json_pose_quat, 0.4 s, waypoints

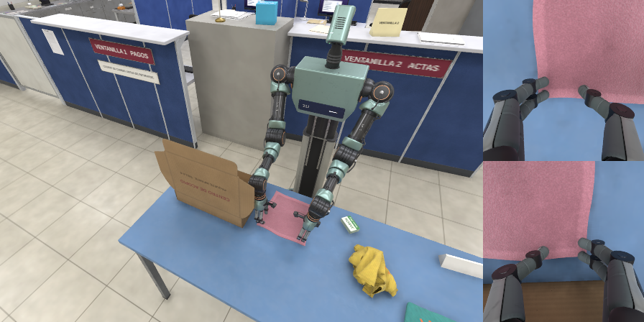R 562 -107 35, 0 17 -99, 100 0 0, 44, tips 0 -31 145, 12 30 146, -12 30 146. L 565 105 35, -1 -15 -99, -100 1 0, 45, tips 0 32 146, 12 -30 147, -12 -30 147. Base. Camera 1291 158 1122, -66 -35 -67, -45 89 -2
{"right": {"position": [0.562, -0.107, 0.035], "rotation": [0.062, -0.705, -0.704, -0.060], "gripper": 0.044, "thumb": [0.000, -0.031, 0.145], "index": [0.012, 0.030, 0.146], "middle": [-0.012, 0.030, 0.146]}, "left": {"position": [0.565, 0.105, 0.035], "rotation": [0.057, 0.702, -0.708, 0.053], "gripper": 0.045, "thumb": [0.000, 0.032, 0.146], "index": [0.012, -0.030, 0.147], "middle": [-0.012, -0.030, 0.147]}, "base": [0.000, 0.000, 0.000]}

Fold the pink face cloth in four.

{"right": {"position": [0.565, -0.106, 0.021], "rotation": [0.061, -0.705, -0.704, -0.060]}, "left": {"position": [0.567, 0.105, 0.020], "rotation": [0.056, 0.702, -0.708, 0.053], "gripper": 0.044, "thumb": [0.000, 0.031, 0.145]}}
